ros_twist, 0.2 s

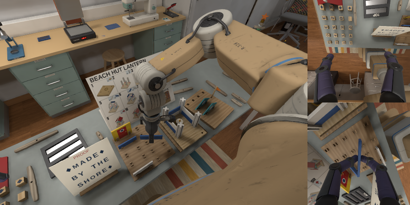R 328 -232 114, 0 2 -100, -80 60 1, 0, tips 0 -8 145, 0 9 146. L 345 222 344, 0 0 -100, 0 -100 0, 126, tips 0 75 146, 0 -74 147. Base. Head -38 48. Camera 78 -49 679, 52 -41 -75, -62 -79 0

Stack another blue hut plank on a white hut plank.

right_twist: {linear: {x: 0.019, y: -0.146, z: 0.071}, angular: {x: 0.04, y: 0.02, z: -1.11}}
right_gripper: {position: 0.000}
right_thumb: {thumb_x: 0.000, thumb_y: 0.000, thumb_z: 0.000}
right_index: {index_x: 0.000, index_y: 0.000, index_z: 0.000}
left_twist: {linear: {x: 0.000, y: -0.002, z: 0.000}, angular: {x: 0.00, y: 0.00, z: 0.00}}
left_gripper: {position: 0.126}
left_thumb: {thumb_x: 0.000, thumb_y: 0.000, thumb_z: 0.000}
left_index: {index_x: 0.000, index_y: 0.000, index_z: 0.000}
cmd_vel: {linear: {x: 0.000, y: 0.000}, angular: {z: 0.00}}
head: {pan: 0.00, tilt: 0.00}
